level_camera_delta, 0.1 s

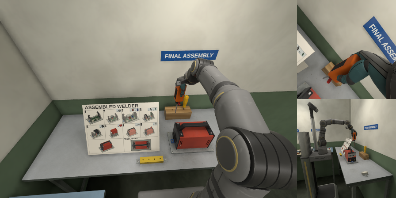R 164 382 516, 1 100 2, -17 -2 99, 36, tips 13 16 104, 18 65 105, 3 65 105. Base. Camera 715, 0 64 77, 100 0 0

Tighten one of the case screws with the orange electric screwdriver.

R502492476499481500485t502529491i500487498m501485496 B500500500
